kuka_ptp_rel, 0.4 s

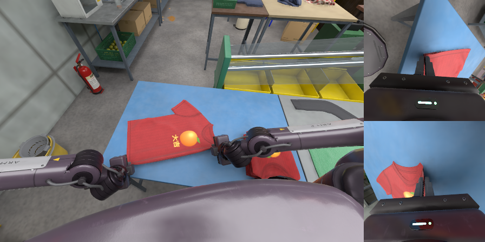R joints 78 75 -125 139 -25 -56 30, 341 -220 23, 50 0 -87, -87 0 -50, 4. L joints 84 53 -126 137 -48 -60 -114, 341 172 22, 50 0 -87, 87 0 50, 3. Torso joints 723. Base. Camera 123 -16 622, 54 -12 -83, -22 -98 0

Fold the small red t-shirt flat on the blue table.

R: GRIP(17.6)
L: PTP_REL {A1 0.03, A2 0.11, A3 0.08, A4 0.20, A5 -0.28, A6 -0.04, A7 0.20}
L: GRIP(18.1)
